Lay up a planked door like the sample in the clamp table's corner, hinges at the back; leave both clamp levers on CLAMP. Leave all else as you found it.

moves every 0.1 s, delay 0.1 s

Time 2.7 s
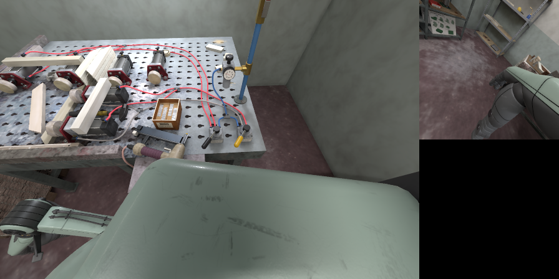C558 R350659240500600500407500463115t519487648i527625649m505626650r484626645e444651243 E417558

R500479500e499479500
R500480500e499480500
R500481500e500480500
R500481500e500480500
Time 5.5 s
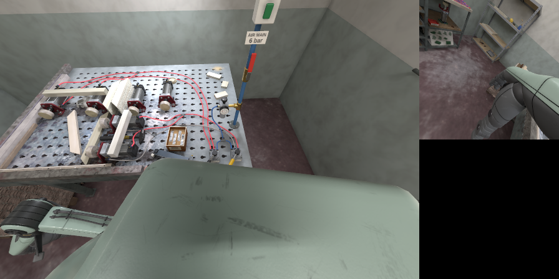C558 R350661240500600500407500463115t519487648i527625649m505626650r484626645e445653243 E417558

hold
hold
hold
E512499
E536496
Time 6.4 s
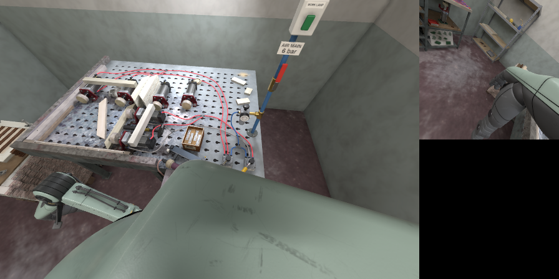C556 R359661285500600500400500493115t519487648i527625649m505626650r484626645e451654257 E435556

E644482
E636483
E618485
E589489
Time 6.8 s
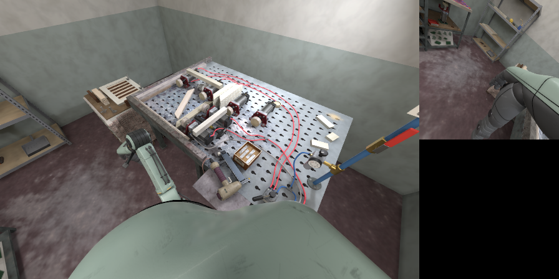C551 R415663353500600500415500552115t519487648i527625649m505626650r484626645e474655278 E471552

E554494
hold
hold
hold
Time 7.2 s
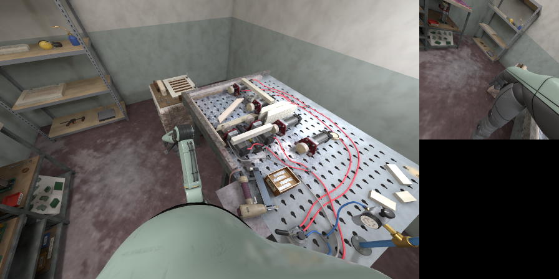C550 R447663369500600500430500571115t519487648i527625649m505626650r484626645e486656282 E485550

hold
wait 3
Rr500499500
Ri501500500m501500500r500479501
Ri503500500m502500500r500444487
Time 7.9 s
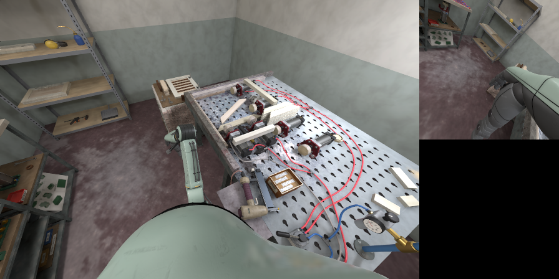C550 R448663369500600500430500571115t519487648i528625649m505626650r484620646e487656282 E485550

Rm503500500r502428452
Rr503452441
Rr502482456
hold
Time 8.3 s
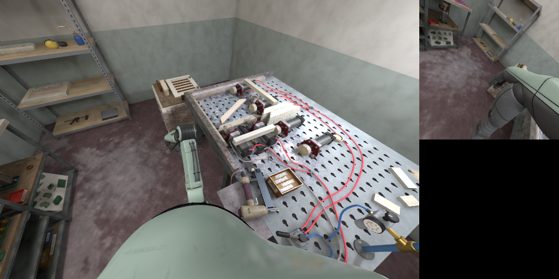C550 R448663369500600500430500571115t519487647i530625649m508626650r486549588e487656282 E485550

Rr500499492
hold
B505500503
B514500509
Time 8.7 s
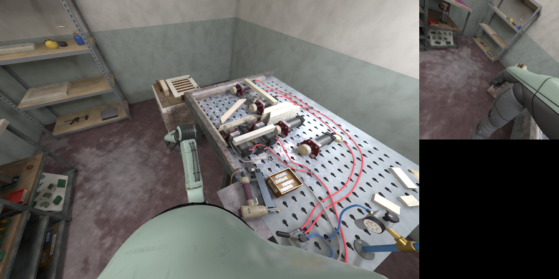C550 R448663370500600500430500571115t519487647i530625649m508626650r486548580e486656283 E485550

B525500516
B535501522
R498502502 B543501528
B549501530
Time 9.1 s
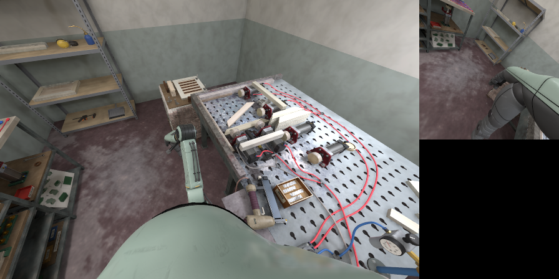C550 R448663369500600500430500571115t519487647i530625649m508626650r486548580e486656282 E485550

B554502533
B556502536
R499501501 B557502535
B555502533
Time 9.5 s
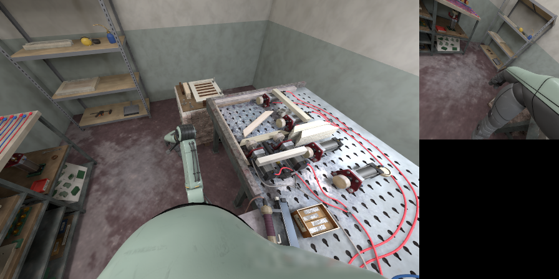C550 R448663369500600500430500571115t519487647i530625649m508626650r486548580e486656282 E485550

B551502532
B546501528
B538501523
R501499499 B529501518
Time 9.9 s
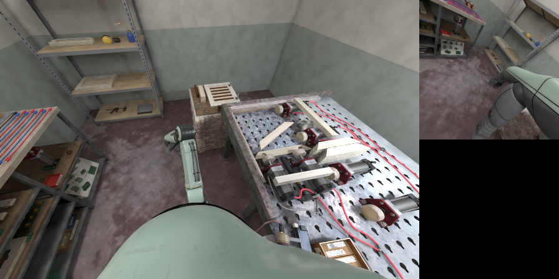C550 R448664369500600500430500571115t519487647i530625649m508626650r486548580e487656281 E485550

R502499499 B519501512
B509500504
B504500499
B507500496
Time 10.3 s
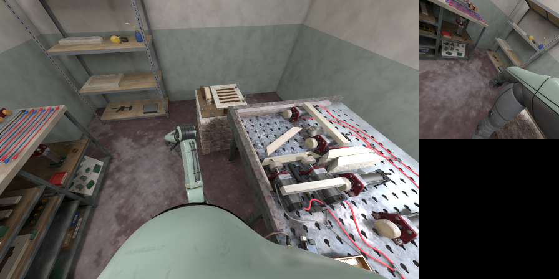C550 R448663369500600500430500571115t519487647i530625649m508626650r486548580e487656282 E485550

B515500492
B522500487
B529500483
B535500479
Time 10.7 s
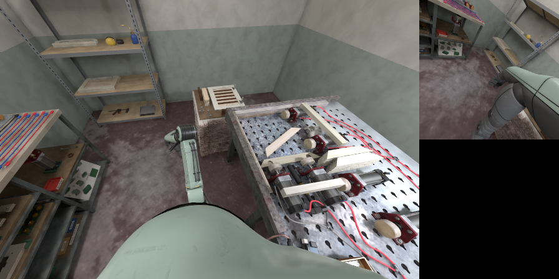C550 R448663369500600500430500571115t519487647i530625649m508626650r486548580e487656282 E485550

B540499475
B544499472
B549499472
B554499470
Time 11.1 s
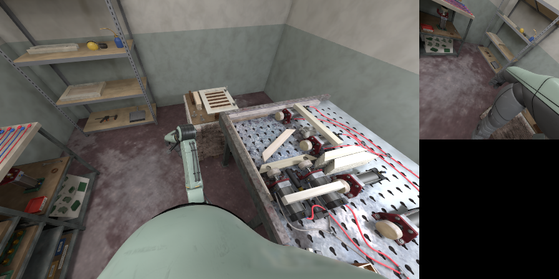C550 R448663369500600500430500571115t519487647i530625649m508626650r486548580e487656283 E485550

B557498467
B559498465
B561498465
R501500500 B562498465
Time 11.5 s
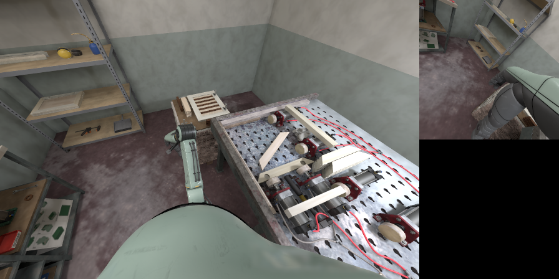C550 R448663369500600500430500571115t519487647i530625649m508626650r486548580e487656282 E485550

B563498464
B563498464
B562498465
B560498466
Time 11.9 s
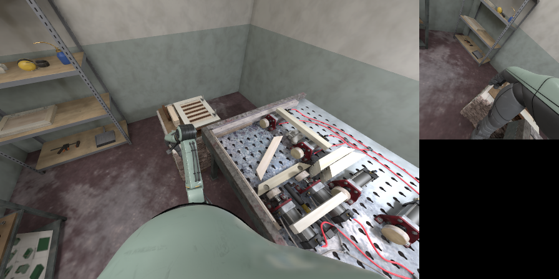C550 R449664369500600500430500571115t519487647i530625649m508626650r486548580e487656282 E485550

B557498467
B553498470
B549498473
B546499475
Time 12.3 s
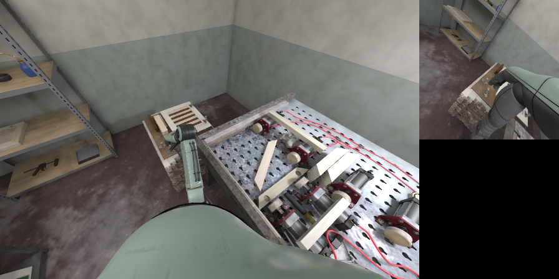C550 R449664369500600500430500571115t519487647i530625649m508626650r486548580e487656282 E485550

B540499478
B534499480
B528499484
R500498498 B522499489
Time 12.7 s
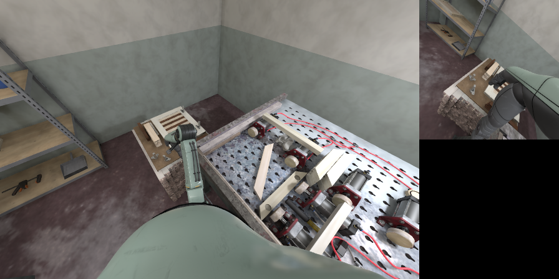C550 R449664369500600500430500571115t519487647i530625649m508626650r486548580e487656282 E485550

B516499492
B509499496
hold
hold
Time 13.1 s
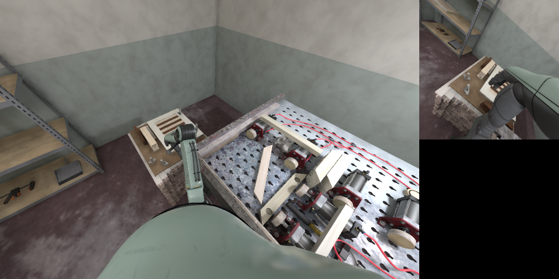C550 R448664369500600500430500571115t519487647i530625649m508626650r486548580e487656282 E485550

hold
hold
hold
hold
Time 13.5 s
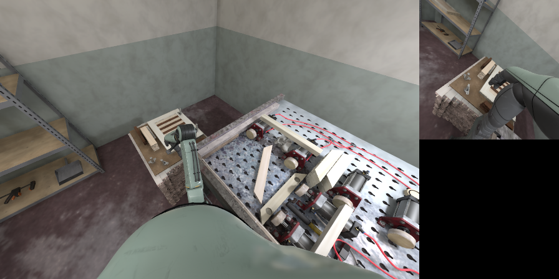C550 R448663369500600500430500571115t519487647i530625649m508626650r486548580e487656282 E485550

hold
R507501499t500501500i500496501m500499500 B500500500
R517503499500499500500t500504501i500493501m500495500
R532506499500497500500t500507501i500491500m500492500
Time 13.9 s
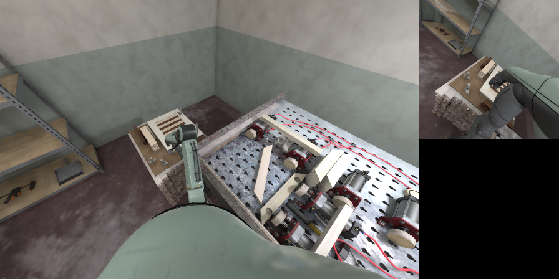C550 R452664369500600500429500571115t520489648i530621650m508624650r486548580e488656282 E485550

R546508498501496499500t500509501i501490500m500490500
R555510497501496499500t500510500i501490500m500490500
R559511496500496499500t500511500i500490500m500490500
R561511497500495499500t500511500i500495500m500490500
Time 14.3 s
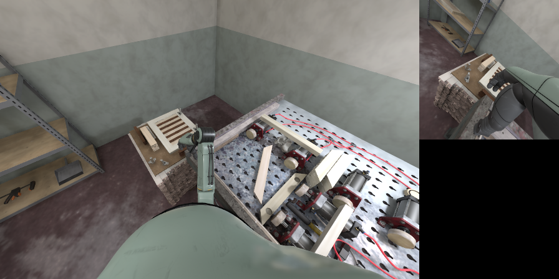C550 R475668368500600502425499566089t520502649i531607650m508611650r486548580e496657278 E485550

R560511498501495499500t500505500i500496500m500495500
R560511498501495498500t500504500i500497500m500495500
R560511497500495498500t500503500m500498500r500501499
R560511497500496499500t500512500i500494500m500494499r500501497
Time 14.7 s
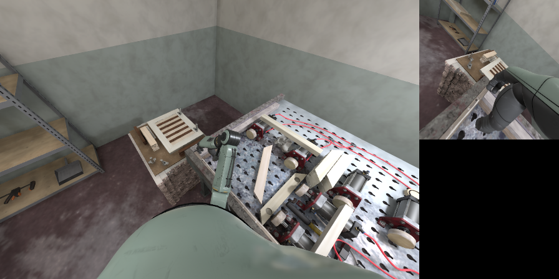C550 R502673366501600503420499560076t520508649i531603650m508604650r486548580e506657278 E485550

R560511497500496499500t500501500i500499500m500499500r501500500
R561511497501495498500i500501500r500500501
R561511497501495498500i500503500
R560510497501496498500
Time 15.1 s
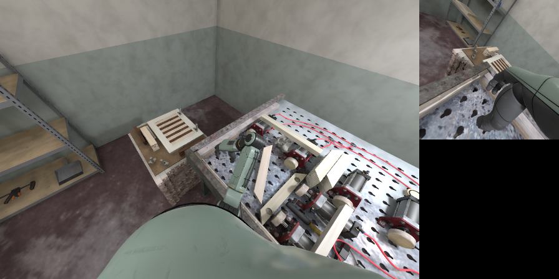C550 R529678364502600505416499554073t520510649i531602650m508602650r486549580e517654281 E485550

R560510497500496498500
R560511497500495498500
R560511497501495499500
R560511497501496499500
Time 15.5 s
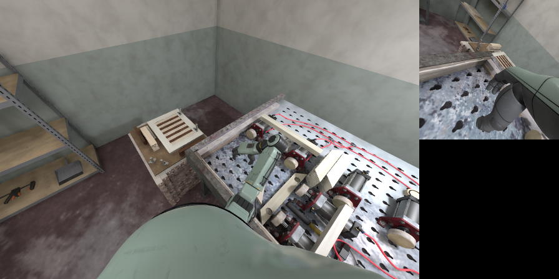C550 R556683363502600506412499547074t520510649i531603650m508603650r486549580e531647285 E485550

R560510497501496498500
R555509497501496498500
R548508498501496498500
R535506499500497498500
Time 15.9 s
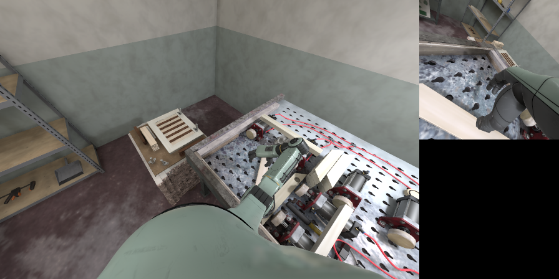C550 R581688361502600508409499542074t520510649i531603650m508603650r486549580e546635290 E485550

R521503499500498499500
R510501499
hold
hold
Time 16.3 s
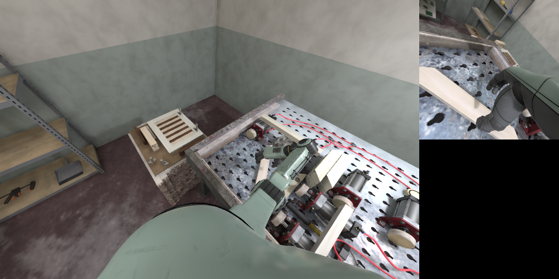C550 R587689361503600508408499540074t520510649i531603650m508603650r486549580e551631292 E485550

R499500501
hold
hold
R500505499
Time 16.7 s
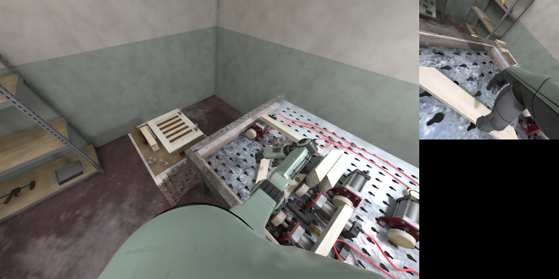C550 R587689361503600508408500540074t520510649i531603650m508603650r486549580e551631292 E485550

R501512499
R503520498500501500500
R504526498
R502526498
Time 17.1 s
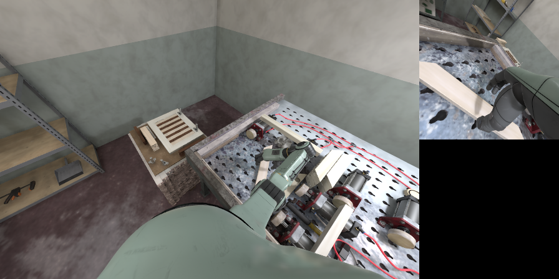C550 R588697360503600508409500541074t520510649i531603650m508603650r486549580e552630292 E485550

R501521499t500502500i500498500m500498500
R500517500t500505500i500495500m500495500
R500512500t500505500m500495500
R500506500t500505500i500495500m500495500
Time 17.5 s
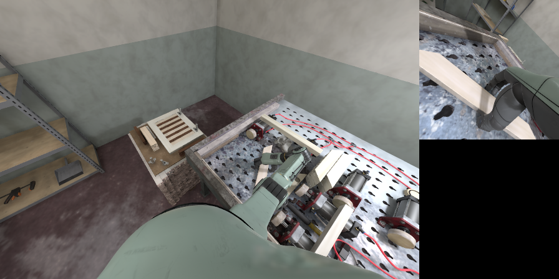C550 R588705360503600508409500541066t520513649i531598650m508598650r486549580e553628293 E485550

Rt500504500i500495500m500495500
Rt500504500
Rt500506500i500494500m500495500
Rt500508500i500495500m500495500
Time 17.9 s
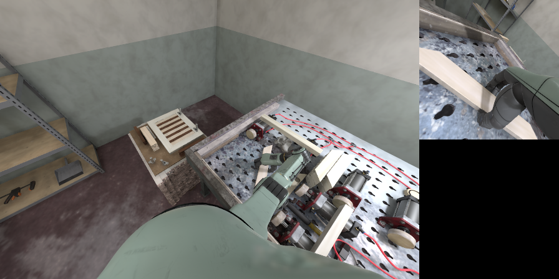C550 R588706360503600508409500541055t520519649i531593650m508593650r486549580e553628293 E485550

Rt500504500i500495500m500495500
Rt500498500i500495500m500500499
Rt500506499i500497499m500497499
Rt501520497i499492499m500491498r500500497
Rt502532492i499487497m499486496r500500496
Rt503533491i498484497m499484495
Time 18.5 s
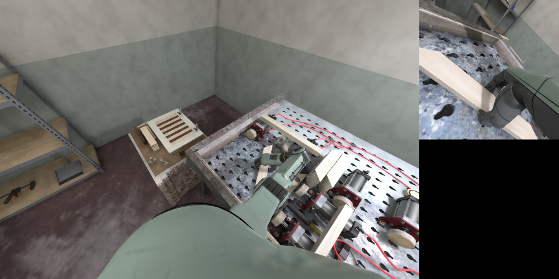C550 R588706360503600508409500541049t520522649i531590650m508590650r486549578e553628293 E485550

Rt503533491i498482496m499482495r500500497
Rr500500497
R500500500r500500497
Rt502531492i499483497m500484495r500501497
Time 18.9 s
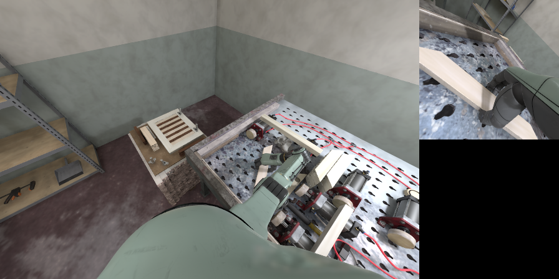C550 R588706360503600508409500541048t520523649i530589650m508590650r486549574e553628293 E485550

Rt502530492i499484497r500501497
R500496500t502528493i499485497m500485496r500501497
R500489500m500486496r500501497
R500479500t501527494i499486498r500501497
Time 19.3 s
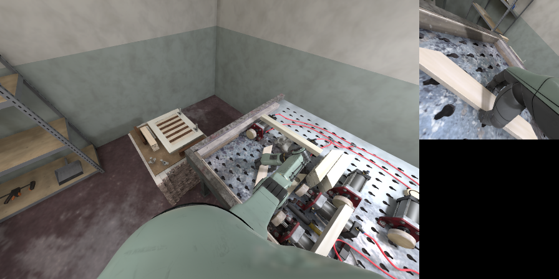C550 R588705360503600508409500541048t520523649i531589650m508590650r486550570e553629293 E485550

R500471500t501526494r500501498
R500466499i499487498r500501499
R499465500t502526494m499487496
R496470499500504500500t502525495
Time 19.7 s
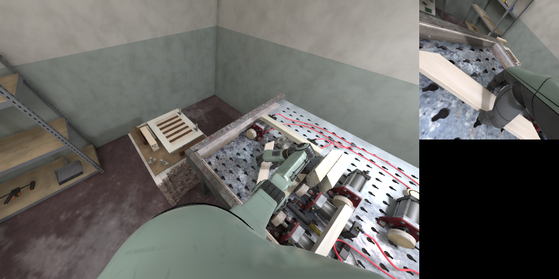C550 R588692360504600508409500541048t520523649i531589650m509590650r486551568e551631291 E485550

R491476498500511500500
R486483496500517500500t502524495i499488498m499488497
R481490495500521500500
R479496494500523501500
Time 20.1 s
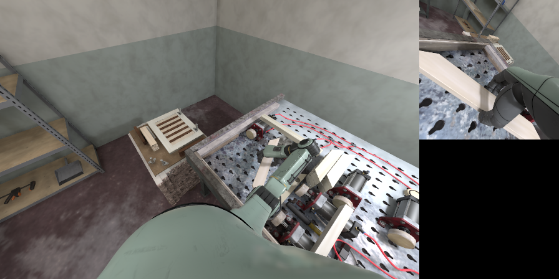C550 R584682359506600507418500558048t520522649i531589650m508590650r486552567e543641284 E485550

R478499494500525501500
R477499494500526500500
R476499494500527500500
R477499493500527500500
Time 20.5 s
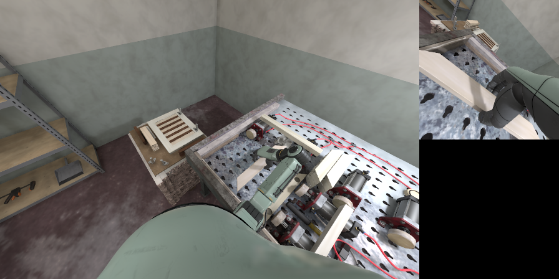C550 R574682356508600504447500585048t520522649i531589650m508590650r486552567e528653274 E485550

R477499493500527500500
R477499494500528500500
R476500494500528500500
R476500494500527500500
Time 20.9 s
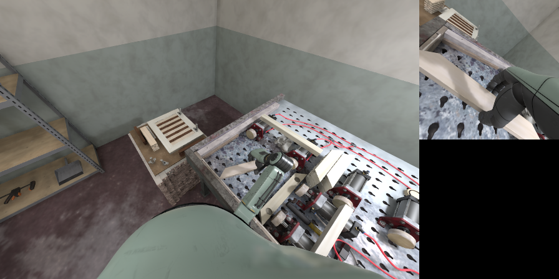C550 R563682353509600501487500599048t520522649i531589650m508589650r486552567e513660264 E485550

R476499494500527500500
R477499494500527500500
R477501493500527500500
R477503494500527500500
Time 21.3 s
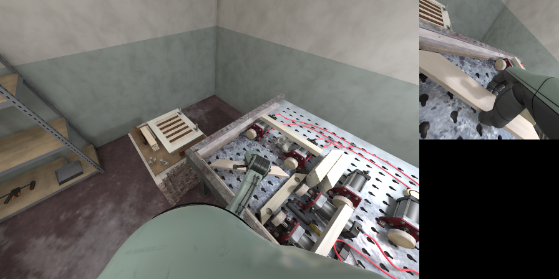C550 R553682350508600497529500596048t520522649i531589650m508589650r486552567e502663255 E485550

R477507494500527500500
R477513494500527500500
R478520494500526500500
R480524494500524500500
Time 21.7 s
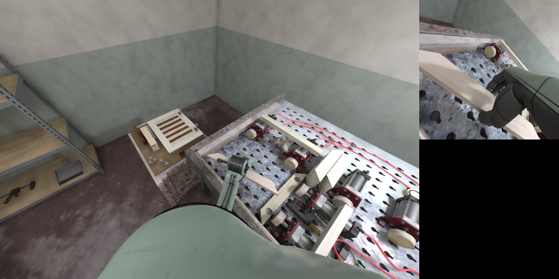C550 R543687348507600494566500575048t520522649i531589650m508589650r486552567e497664250 E485550

R487523497500515500500
R495518499500506501500
R500510500
hold
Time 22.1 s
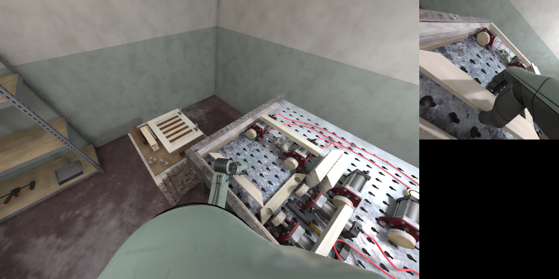C550 R538696346505600493579500561048t520522649i531589650m508589650r486552567e496664248 E485550

R500499500
hold
hold
R500505499
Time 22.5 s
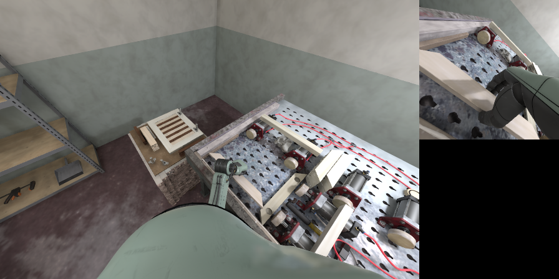C550 R538697346505600493579500562048t520522649i531589650m508589650r486552567e496664248 E485550

R500511499
R499515499
R499516499
R500513499
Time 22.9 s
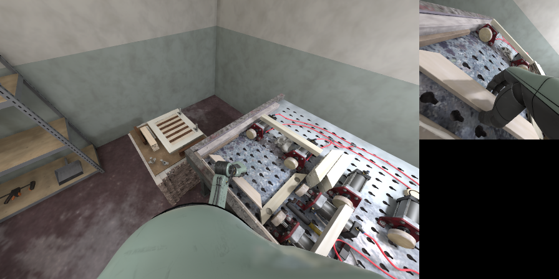C550 R538703346505600493579500562048t520522649i531589650m508589650r486552567e495664246 E485550

R500509499t501519497i499491499m500491498
R500508500499500501500t501506499i500497499m500497499
R501506500498500501500t500499500i500500499m500501500
R500505499498500502500i500501500
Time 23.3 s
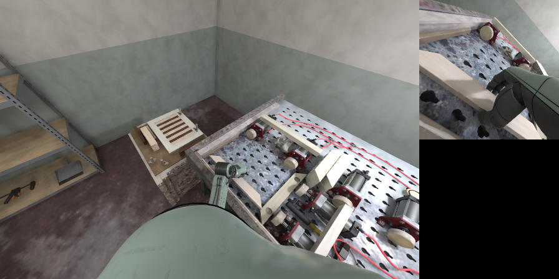C550 R538704347504600492579502561050t520521649i531590649m508590650r486552567e495664247 E485550

R499503499497500503500t500499500m500501500
R499498499495500508500i500500501
R500495499492500513500t500497500i500502500m500502500
R502494500491500514500t500494500i500506500m500506500r500499503
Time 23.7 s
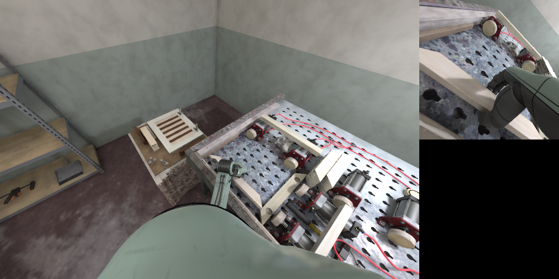C550 R538704346492599485578516561054t520519649i531592650m508592650r486552567e498663253 E485550

R502493501491500514500t500492500i500510500m500510500r500499506
R499493500491501515500t500491500i500510500m500511500r500499506
R497493497491501515500t500491500i500509500m500510500r500499507
R492493493492500512500t500490500i500509500m500510500r500499506
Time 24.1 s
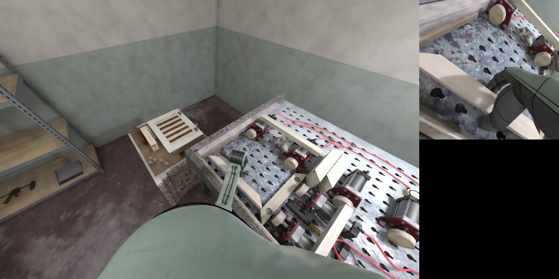C550 R536701345473593474573538557074t520510649i531603650m508603650r486550574e502662261 E485550

R488494490493500508500t500490500i499510500m500510500r500499505
R485496487496500504500t500491500i499509500m500509500
R482498486i499506500m500505500r500499501
R483499486499500501500i500503499
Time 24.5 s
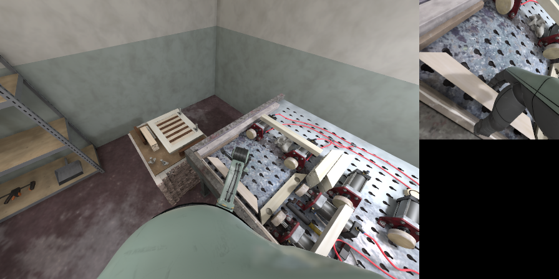C550 R530699339463587467569549554101t519497649i530617650m508617650r486549580e502662263 E485550

R485499488m500499500
R489499492
R493499495i500499500
R496499497i500498501
